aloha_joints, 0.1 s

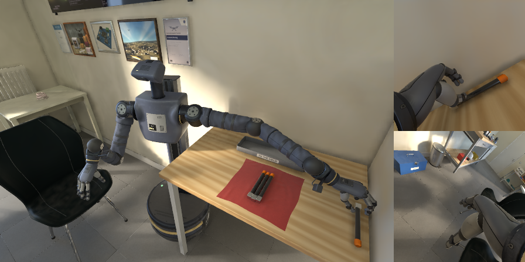R joints 24 12 -12 125 10 -109 18, 500 -184 -7, 0 0 -100, 100 0 0, 96, tips 15 -12 123, 21 106 124, 4 106 125, -13 107 122, -28 104 102. L joints 52 87 -60 41 43 -33 60, 369 962 64, 13 45 -89, -24 -85 -46, 25, tips 15 -27 125, 23 -67 125, 7 -67 125, -10 -41 66, -21 -39 60. Torso joints 586. Base. Camera 996 564 734, -80 -29 -52, -31 95 -6
[0.914, 1.515, -1.050, 0.724, 0.743, -0.569, 1.048, 0.26, 0.015, -0.027, 0.125, 0.023, -0.067, 0.125, 0.007, -0.067, 0.125, -0.010, -0.041, 0.066, -0.021, -0.039, 0.060, 0.417, 0.213, -0.217, 2.189, 0.166, -1.910, 0.321, 1.00, 0.015, -0.012, 0.123, 0.021, 0.106, 0.124, 0.004, 0.106, 0.125, -0.013, 0.107, 0.122, -0.028, 0.104, 0.102, 0.586, 0.000, 0.000, 0.000]

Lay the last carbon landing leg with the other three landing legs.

[0.932, 1.473, -1.036, 0.647, 0.698, -0.526, 1.039, 0.26, 0.015, -0.026, 0.125, 0.023, -0.067, 0.125, 0.007, -0.067, 0.125, -0.010, -0.041, 0.066, -0.021, -0.039, 0.059, 0.417, 0.214, -0.216, 2.190, 0.166, -1.910, 0.321, 1.00, 0.015, -0.012, 0.123, 0.021, 0.106, 0.124, 0.004, 0.106, 0.125, -0.013, 0.107, 0.122, -0.028, 0.104, 0.102, 0.586, 0.000, 0.000, -0.001]
